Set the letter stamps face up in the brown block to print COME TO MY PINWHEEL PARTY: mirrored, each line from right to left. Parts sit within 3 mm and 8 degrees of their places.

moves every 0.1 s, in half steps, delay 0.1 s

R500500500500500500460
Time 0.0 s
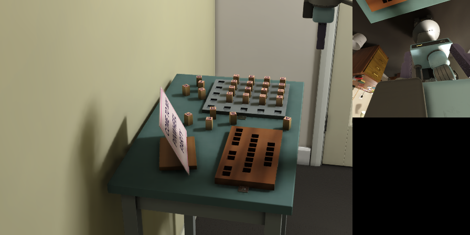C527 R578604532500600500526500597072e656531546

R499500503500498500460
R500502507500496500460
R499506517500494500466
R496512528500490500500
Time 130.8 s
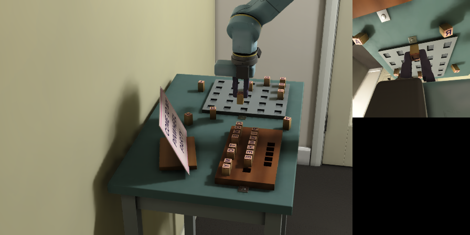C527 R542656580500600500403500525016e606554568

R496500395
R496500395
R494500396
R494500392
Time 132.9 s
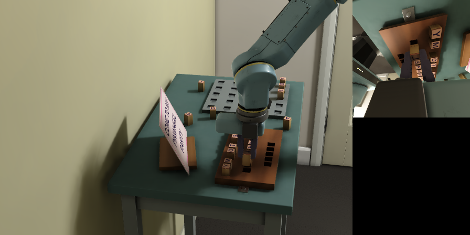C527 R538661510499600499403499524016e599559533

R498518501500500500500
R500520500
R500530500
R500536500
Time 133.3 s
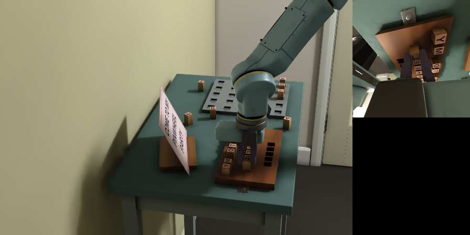C527 R538665510500600500403500524016e596561533

R500514500
R500502500
R500500500
hold
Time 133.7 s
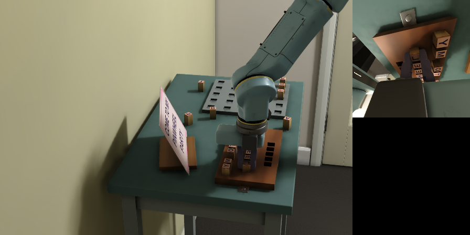C527 R538667510499600500403499524016e596562533

hold
R500500500500500500511
hold
R500498500
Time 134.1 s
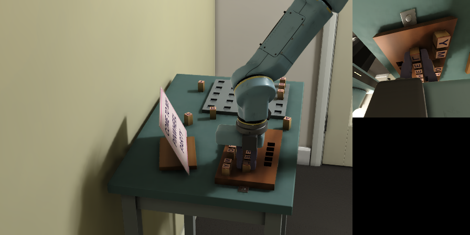C527 R538667510500600500403500524019e596562533

hold
R502494499
R504484500
R503474501
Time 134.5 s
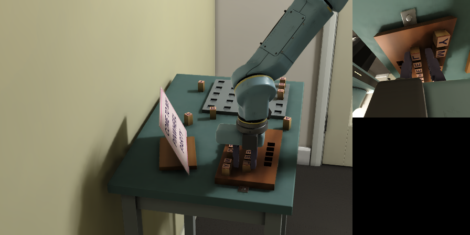C527 R538666510500600500403500524027e596562533

R499470505500502500500
R491478517500504500500
R485488530500508500500
R475498545500512500500
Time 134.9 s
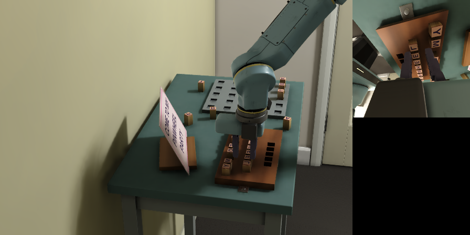C527 R538661511500600500403500526027e598559534

R469500561500516500500
R462500576500520500500
R456500587500524500500
R452500591500526500500
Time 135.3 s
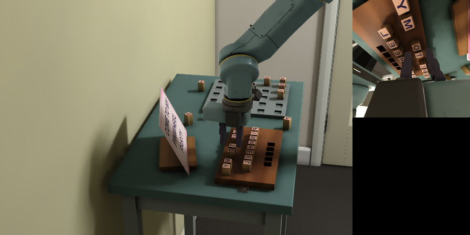C527 R530660526500600500408500539027e596561540

R452500591500530500500
R450500592500532500500
R452502591500532500500
R451502594500530500500
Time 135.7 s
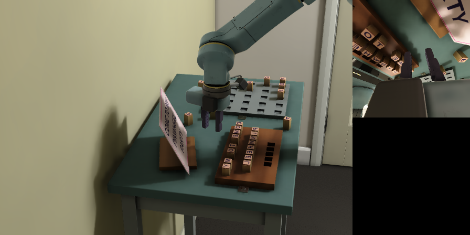C527 R520660547500600500419500559027e591566548

R453500589500526500500
R457500584502524499500
R462500574502520499500
R470502555501514502500
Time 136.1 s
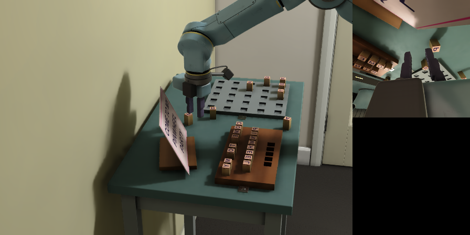C527 R511660564500600500431500572027e585574557

R478504541501510502500
R488506526500506500500
R493510511
hold
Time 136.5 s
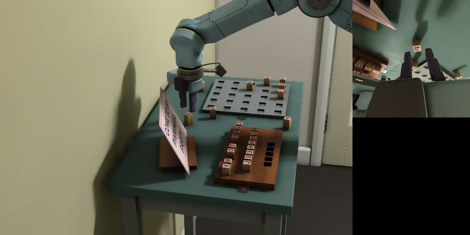C527 R506661573500600500437500578027e581580561

R500504500
hold
hold
hold
R500512500
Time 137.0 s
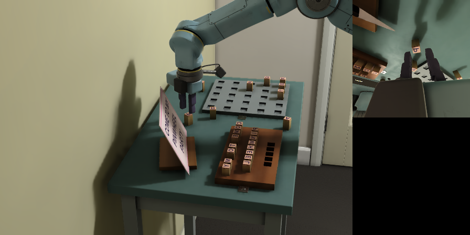C527 R506662574500600500437500578027e581581561

R500524500
R499528503
R499524503500500500484
R499514503
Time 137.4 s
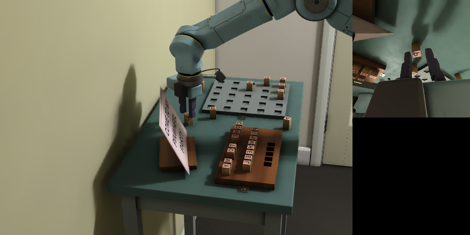C527 R506665574500600500437500578027e580583561

R497504502
hold
hold
hold
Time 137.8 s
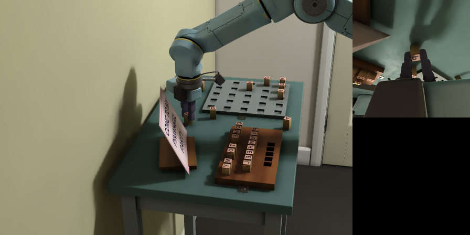C527 R505668574500600500437500578016e579584562

R500500500500500500490
hold
hold
R500480500
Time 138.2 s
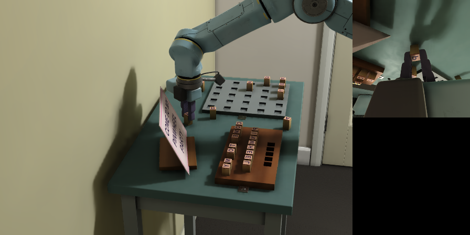C527 R505668574500600500437500578016e579584562

R502462499500502500500
R502456499500504500500
R502464496500508500500
R508468493500520500500
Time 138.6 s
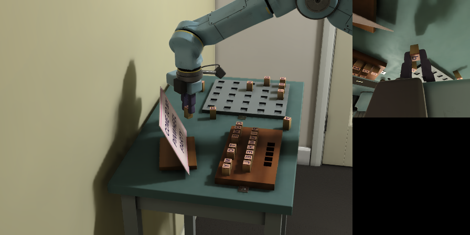C527 R506662574500600500438500579016e581581561

R512470488500534500500
R518482483500548500500
R525492476500560500500
R534498471500564500500e518470459
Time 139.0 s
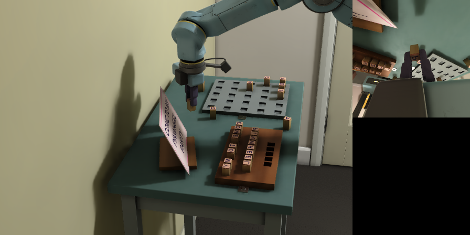C527 R508656572500600500459500591016e584576558

R538500466500564500500e522468454
R545500462499564498500e525464455
R549500461499564498500
R552500458500564500500
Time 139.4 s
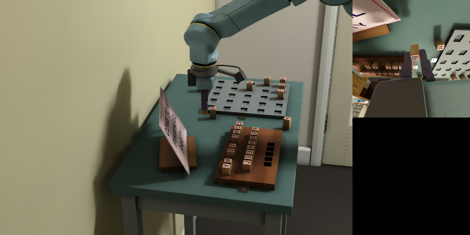C527 R515656565500600500500500600016e588569549

R553500457500564500500
R555498460499564498500
R554500461499564498500
R553500459500564500500
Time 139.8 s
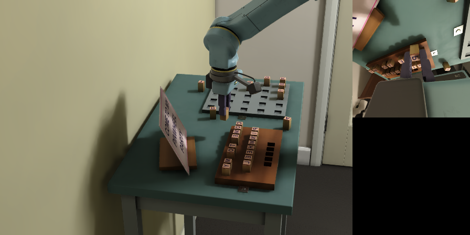C527 R526655556499600500547500588016e596561539

R554500458502566499500
R556500462499566498500
R553500464499566498500
R549500469499564498500
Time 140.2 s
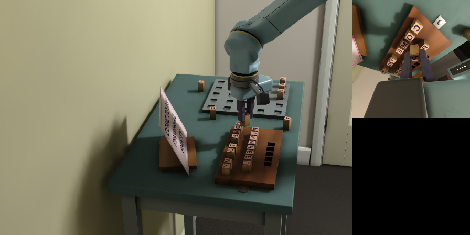C527 R538655548499600500583500556016e603556529

R543500470500564500500
R533500478500564500500
R528500484499560498500
R522502489499548498500
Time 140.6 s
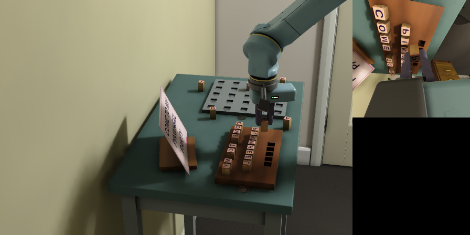C527 R549655540499600500600501504016e610553521

R516504493500536500500e510504473
R509508495500522500500e502508480
R502510496
hold
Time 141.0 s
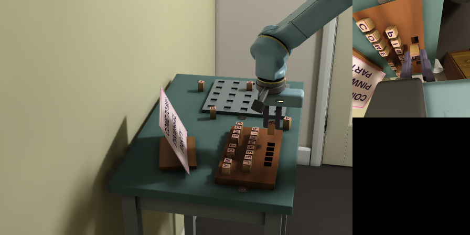C527 R552656538500600500597500476016e612553516

R500502500500500500500
hold
hold
R500516500
R502530499
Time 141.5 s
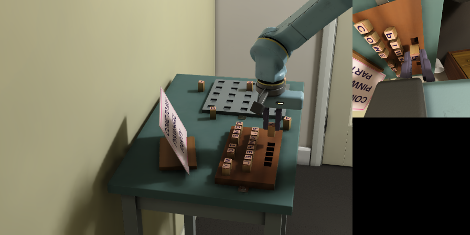C527 R552657538500600500597500475016e612554516

R502530499
R501520502
R499518503
R500520500
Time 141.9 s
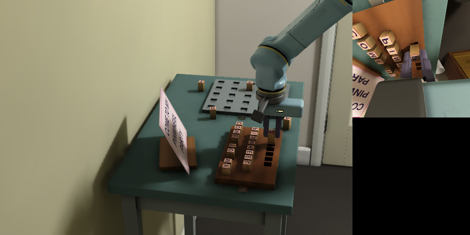C527 R553663538500600500597500475016e609556515

R501528497
R500536500
R500518500
R498500501
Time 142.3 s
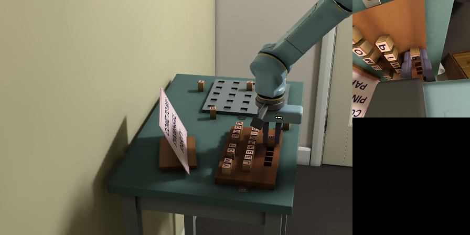C527 R553667538500600500597500475016e606558515

R498498501
hold
hold
R498498501501500502511
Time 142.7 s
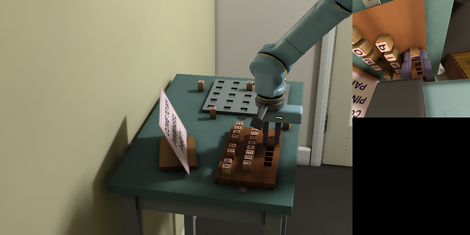C527 R553667538500600500597500476016e606558515

hold
hold
hold
R500494500
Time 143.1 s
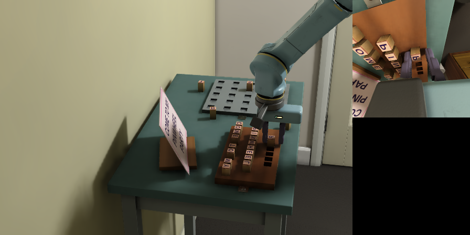C527 R552666539499600500597501476027e607558515

R498484501
R498474504500494500500
R501470506500482500500
R507476512500466500500
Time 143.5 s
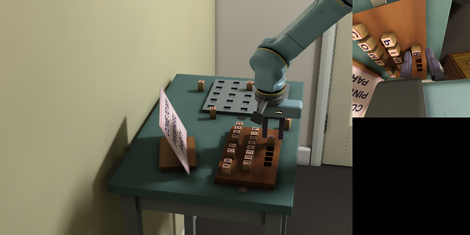C527 R552662539499600500598501479027e608557516

R515488521500450500500
R523498535500440500500
R530500547502436499500
R534500554502436499500
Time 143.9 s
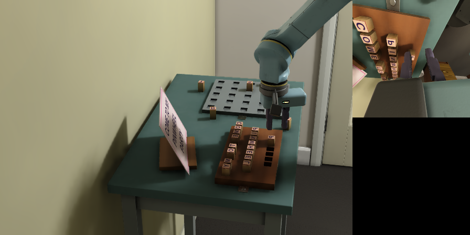C527 R556660545500600500598501517027e611552523

R537500559500436500500
R539500558500436500500
R534500550500434500500
R526502536500440500500
